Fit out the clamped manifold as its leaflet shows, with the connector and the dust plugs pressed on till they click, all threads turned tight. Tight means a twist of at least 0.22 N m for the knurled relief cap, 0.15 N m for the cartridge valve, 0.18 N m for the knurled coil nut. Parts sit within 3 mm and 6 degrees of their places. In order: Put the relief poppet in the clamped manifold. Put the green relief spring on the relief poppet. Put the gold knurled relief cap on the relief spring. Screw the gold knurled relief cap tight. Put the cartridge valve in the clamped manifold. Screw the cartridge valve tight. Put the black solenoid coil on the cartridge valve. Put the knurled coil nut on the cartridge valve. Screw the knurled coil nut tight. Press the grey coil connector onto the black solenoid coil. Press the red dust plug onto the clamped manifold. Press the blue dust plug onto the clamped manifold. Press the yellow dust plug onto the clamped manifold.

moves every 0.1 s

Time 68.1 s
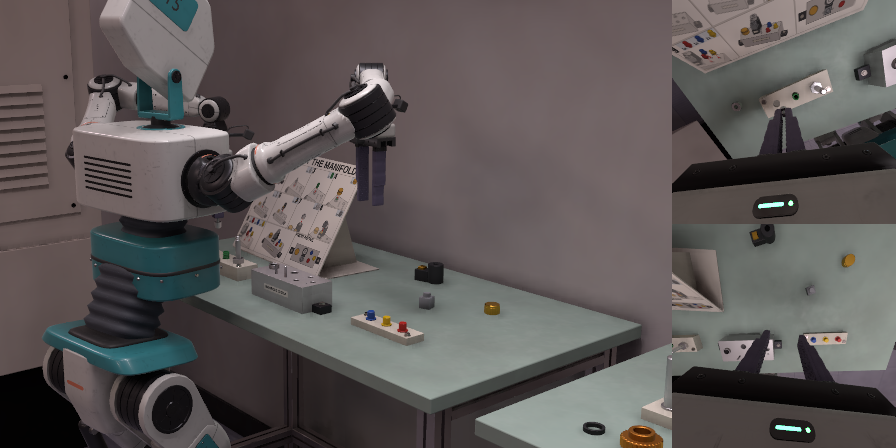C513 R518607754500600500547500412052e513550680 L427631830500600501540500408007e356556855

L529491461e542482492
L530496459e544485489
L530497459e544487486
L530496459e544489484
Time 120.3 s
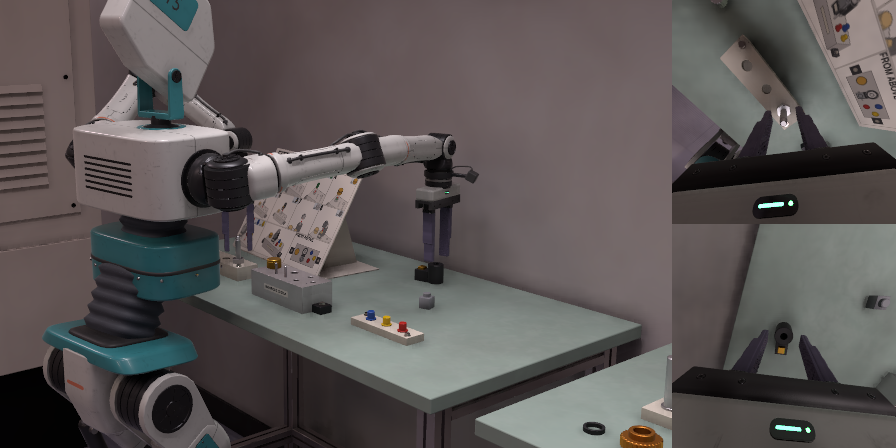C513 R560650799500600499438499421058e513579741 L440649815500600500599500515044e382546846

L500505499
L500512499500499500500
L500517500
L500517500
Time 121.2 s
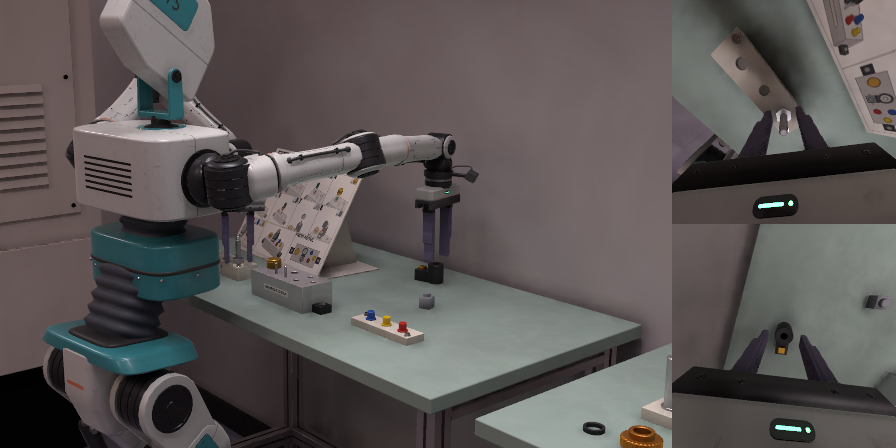C513 R560650799500600500438500421058e513579741 L440656815500600500599500516044e385549847

L500500500500500500460
hold
hold
L500500500500500500471
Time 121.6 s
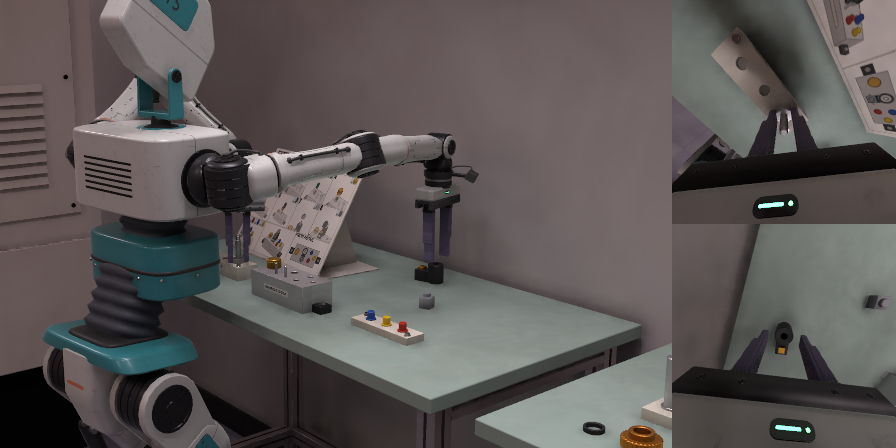C513 R560650799500600500438500421058e513579741 L440656815500600500599500516027e385549847

hold
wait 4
L500485500
L501470500
L504462495
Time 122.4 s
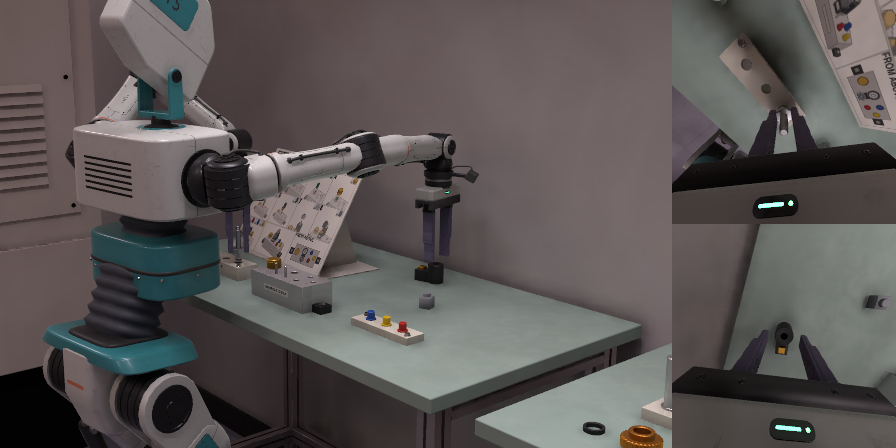C513 R560650799500600500438500421058e513579741 L440648814500600500599500516027e382547847

L508462489500501500500e496483489
L517469478e513484484
L526479468500502500500e528489481
L531488462500503500500e537494478
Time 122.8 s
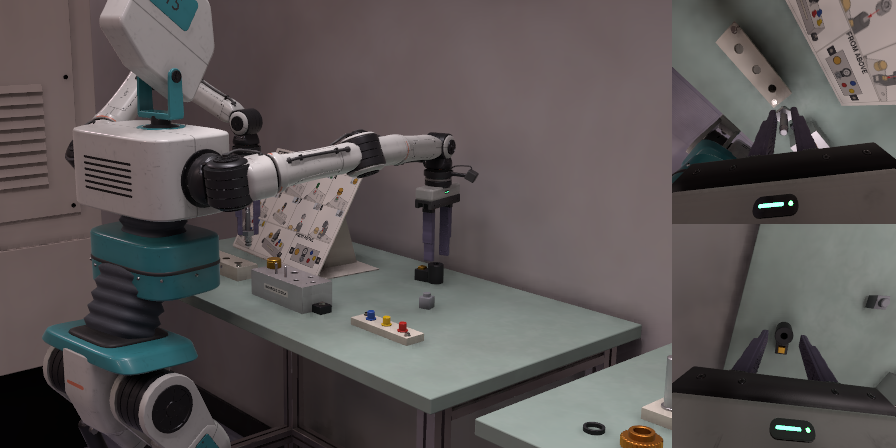C513 R560650799500600500438500421058e513579741 L448636804500600500599500513027e387540840

L533492460500503500500e539498476
L533493459e538499474
L533493459499502499500e535501472
L532494460499503499500e533503471
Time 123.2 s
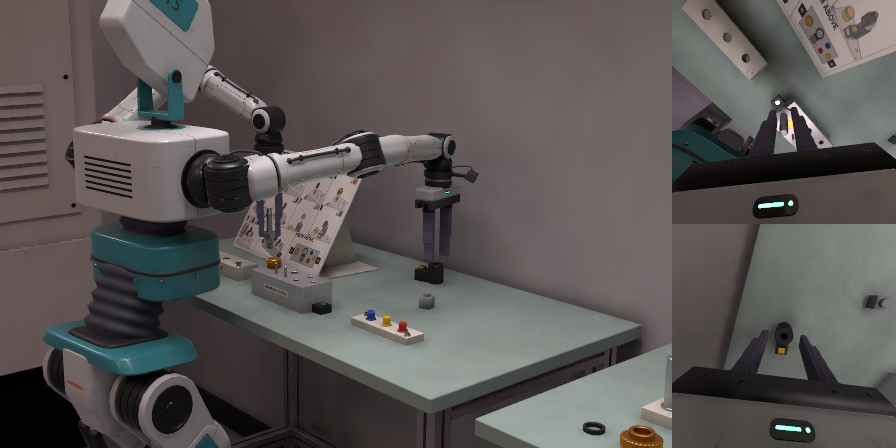C513 R560650799500600500438500421058e513579741 L463633786499600500600501510027e404540828

L532495460500503499500e532505470
L532499461500503499500e531508469
L528506465e528511471
L519516478499501499500e520512482
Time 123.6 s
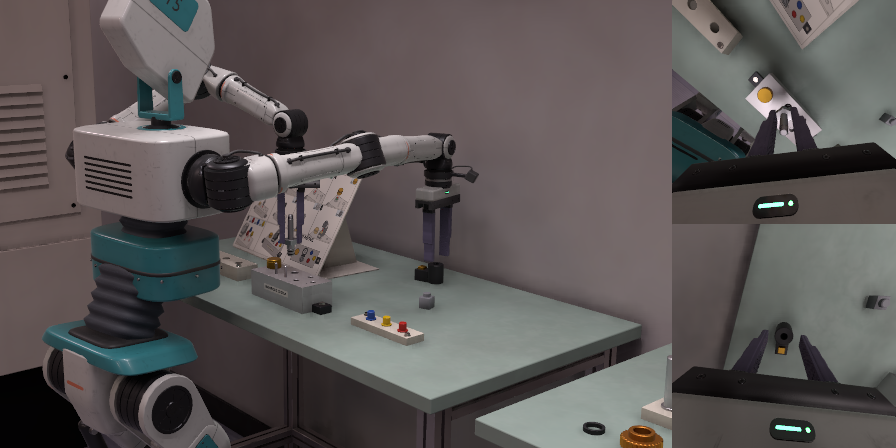C513 R560650799500600500438500421058e513579741 L475634769499600500600501506027e417544814

L509522491
L502517498
L500509500
L500503501
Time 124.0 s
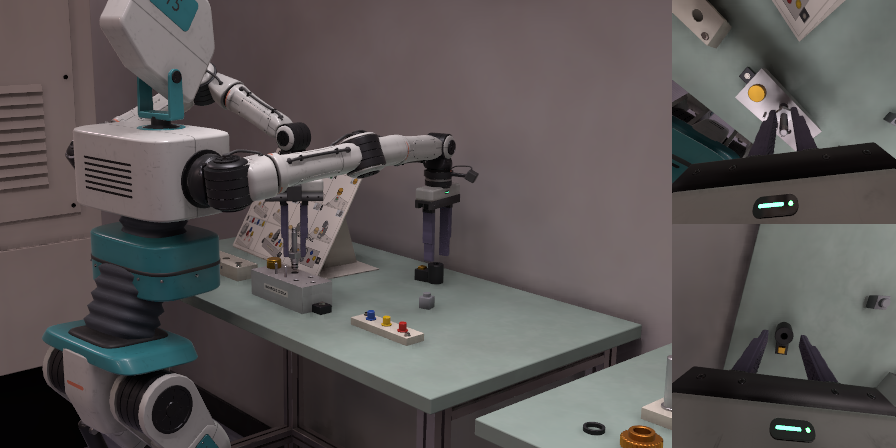C513 R560650799500600500438500421058e513579741 L476641768500600500600500506027e421547812

L500501501
hold
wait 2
L500502500
L500504500
